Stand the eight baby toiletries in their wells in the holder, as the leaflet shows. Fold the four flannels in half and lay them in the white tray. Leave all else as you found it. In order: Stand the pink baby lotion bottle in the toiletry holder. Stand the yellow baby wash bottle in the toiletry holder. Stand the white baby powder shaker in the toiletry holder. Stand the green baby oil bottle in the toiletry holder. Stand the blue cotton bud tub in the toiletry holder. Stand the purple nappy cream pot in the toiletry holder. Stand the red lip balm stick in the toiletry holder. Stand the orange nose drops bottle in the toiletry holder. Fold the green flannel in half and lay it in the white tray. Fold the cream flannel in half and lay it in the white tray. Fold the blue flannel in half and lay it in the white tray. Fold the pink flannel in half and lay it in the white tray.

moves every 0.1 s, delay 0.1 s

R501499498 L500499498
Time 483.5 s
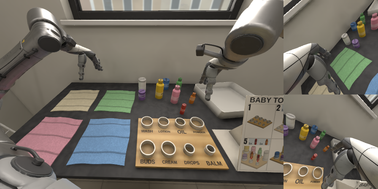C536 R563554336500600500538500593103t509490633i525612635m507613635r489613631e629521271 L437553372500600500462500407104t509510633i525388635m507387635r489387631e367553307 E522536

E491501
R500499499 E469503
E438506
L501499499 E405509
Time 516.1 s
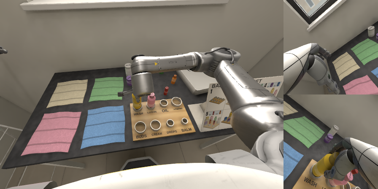C552 R493618339500600500487500599046t513518634i526581636m507580636r489546560e580562339 L372547324500600500514500401104t509510633i525388635m507387635r489387631e344547233 E492552

R501504499t502522496
R501504499t502522496
R502504499t502522496
R502504499t502522496
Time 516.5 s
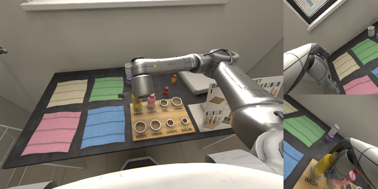C552 R493620339500600500487500599046t513518634i526581636m507580636r489546560e580563338 L372547324500600500514500401104t509510633i525388635m507387635r489387631e344547233 E492552

R501504499t502522496
R501504499t502522496
R501504499t503522496
R501504499t503522496
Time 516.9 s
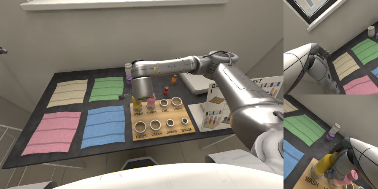C552 R493623339500600500487500599046t513518634i526581636m507580636r489546560e580564338 L372547324500600500514500401104t509510633i525388635m507387635r489387631e344547233 E492552

R501504499t503522496
R501504499t503522496
R501504499t503522496
R501504499t503522496
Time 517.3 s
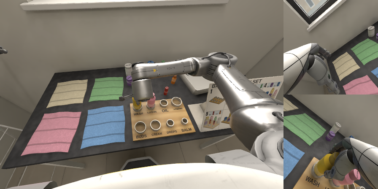C552 R493625340500600500487500599046t513518634i526581636m507580636r489546560e580566338 L372547324500600500514500401104t509510633i525388635m507387635r489387631e344547233 E492552

R501498499t503522496
Rt503522495
Rt503522496
Rt503522496
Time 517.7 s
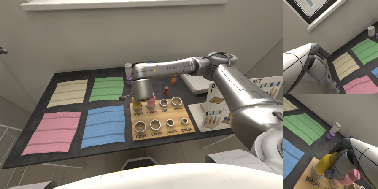C552 R493625340500600500487500599046t513518634i526581636m507580636r489546560e581565338 L372548324500600500514500401104t509510633i525388635m507387635r489387631e344547233 E492552

Rt503522496
Rt503522496
R501500499t501511499i499494499m500495499
Rt500499500i500499500m500499500
Ri500501500m500501500
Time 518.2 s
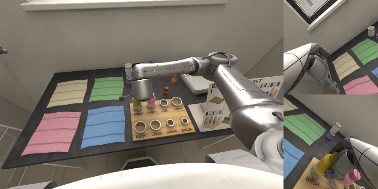C552 R493625340500600500487500599048t513517634i526582636m507581636r489546560e580565338 L372547324500600500514500401104t509510633i525388635m507387635r489387631e344547233 E492552

hold
Rt500500499i500501500m500501500
Rt500499500i500501500m500501500
Rt499496500i500505500m500505500r500500501
Rt499493500i500509499m500510499r500498505
R501499499t499492500i499510500m500511499r500497507
Rt499492500i499509500m500509500r500498507
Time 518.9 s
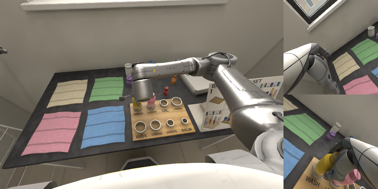C552 R493625339500600500487500599062t512511634i526590635m507590635r489545563e580565338 L372547324500600500514500401104t509510633i525388635m507387635r489387631e344547233 E492552

Rt499495500m500505500r500499506
hold
R501499499
Rr500500501
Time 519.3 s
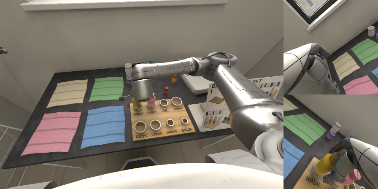C552 R493625339500600500487500599075t511505634i525597636m507597635r489543571e580565338 L372547324500600500514500401104t509510633i525388635m507387635r489387631e344547233 E492552

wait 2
R501493499
R501485499
R501476499
R501470499
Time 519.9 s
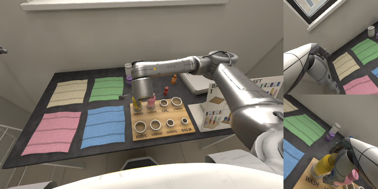C552 R493621339500600500487500599075t511505634i525597636m507597635r489543571e580562339 L372547324500600500514500401104t509510633i525388635m507387635r489387631e344547233 E492552

R501464501
R500463504
R497472515
R495485527e499492500
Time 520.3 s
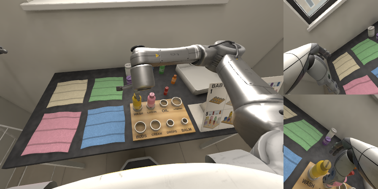C552 R492605343500600500487500599075t511505634i525597636m507597635r489543571e580552340 L372547324500600500514500401104t509510633i525388635m507387635r489387631e344547233 E492552

R493494536e500499500
R492498539
R491499541
R491499541i500501500m500501500
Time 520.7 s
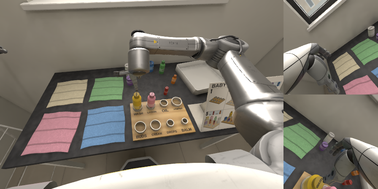C552 R489603357500600500487501599075t511505634i525597636m507597635r489543571e579551340 L372547324500600500514500401104t509510633i525388635m507387635r489387631e344547233 E492552

R491499541
R492499541
R492500542
R491500542t500499500e485506502
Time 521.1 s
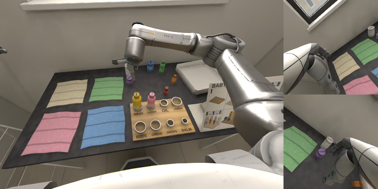C552 R485603375501600499487501599076t511505634i525597636m507598635r489543571e575550341 L372547324500600500514500401104t509510633i525388635m507387635r489387631e344547233 E492552

R491499541
R492500541
R491500541
R491499541i500501500m500501500
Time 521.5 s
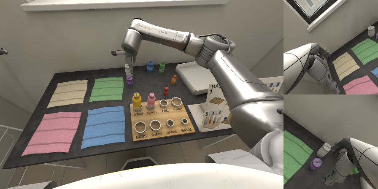C552 R480604396500600499487501599077t511504634i525597636m507598635r489543571e567551342 L372548324500600500514500401104t509510633i525388635m507387635r489387631e344548233 E492552

R491500541
R491500541
R491500540
R492503537
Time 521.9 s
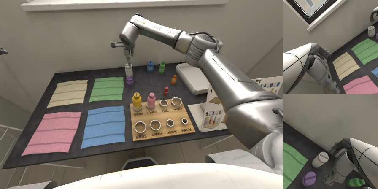C552 R476604412500600499486501599078t511504634i525598636m507598635r489543571e554551343 L372548324500600500514500401104t509510633i525388635m507387635r489387631e344547232 E492552

R495514527
R498526515
R500536506
R501540501501500500500e489524495
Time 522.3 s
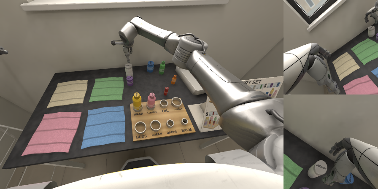C552 R474612423500600499487501599078t511504634i525598636m507598635r489543571e545555341 L373548324500600500514500401104t509510633i525388635m507387635r489387631e345547232 E492552

R501538498e490524495
R501530498
R501520498
R501512498
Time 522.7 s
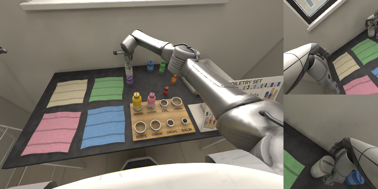C552 R474627423500600499486501599078t511504634i525598636m507598635r489543571e543562340 L373547324500600500514500401104t509510633i525388635m507387635r489387631e345547232 E492552

R502506499
hold
R501499498
hold
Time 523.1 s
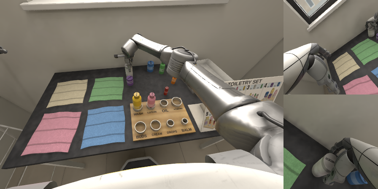C552 R474629423500600500486500599078t511504634i525598636m507598635r489543571e542563340 L373547324500600500514500401104t509510633i525388635m507387635r489387631e345547232 E492552

Rt500502500i500499500m500498500
Rt501505500i500496500m500495500
Rt501505500
Rt501505500i500496500m500495500
Rt501505500i500496500m500495500
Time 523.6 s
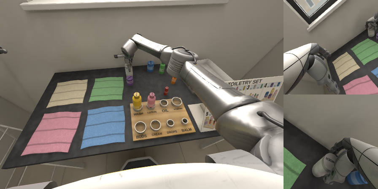C552 R474629423500600500486500599068t512509634i525594636m507593635r489543571e542563340 L373547324500600500514500401104t509510633i525388635m507387635r489387631e345547233 E492552

Rt501505500i500496500m500495500
Rt501505500i500496500m500495500
Rt501504500i500496500m500495500
Rt501504500i500496500m500495500
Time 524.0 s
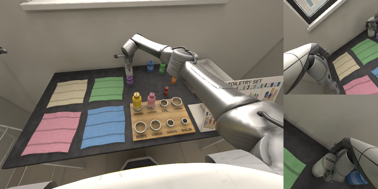C552 R474629423500600500486500599057t513514634i525589636m507587635r489543571e542563340 L373547324500600500514500401104t509510633i525388635m507387635r489387631e345547233 E492552

Rt500499500i500495500m500495500
Ri500495500m500499500
Ri500495500m500501500
Ri500495500m500501500
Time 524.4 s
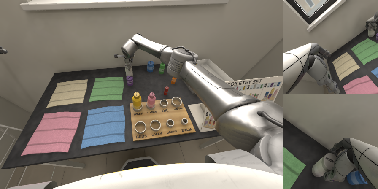C552 R474629423500600500487500599055t512513634i525583636m507585636r489543571e542563340 L373547324500600500514500401104t509510633i525388635m507387635r489387631e345547232 E492552

Rt500506500i500498499m500497499
Rt501515499i500495499m500492498r500501498
Rt502523497i499491498m500489497r500500497
Rt501522497i499489499r500500497
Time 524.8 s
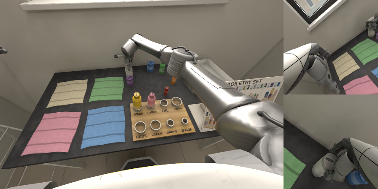C552 R474629423500600500486500599051t513515634i526583635m507583635r489544569e542563340 L373547324500600500514500401104t509510633i525388635m507387635r489387631e345547232 E492552

Rt501522496i499488498m499489497r500500497
Rt501522496r500500497
Rt501522496r500500497
Rt501522496m500489498r500501497
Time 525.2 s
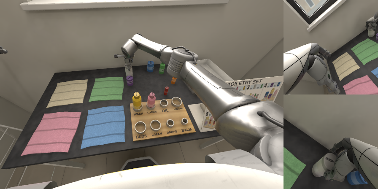C552 R474629423500600500486500599050t513516634i526583635m506582635r489544565e542563340 L373547324500600500514500401104t509510633i525388635m507387635r489387631e345547232 E492552

Rt501522496r500501497
Rt501522496r500501497
Rt501522496
Rt501522496r500501498
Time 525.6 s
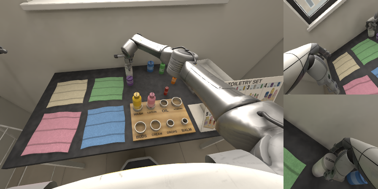C552 R474629423500600500487500599050t513516634i526583635m507582635r489545562e542563340 L373547324500600500514500401104t509510633i525388635m507387635r489387631e345547232 E492552

R501498498t501522496
R501497498t501522496r500502499
Rt501522496
Rt501522496
Rt501522496
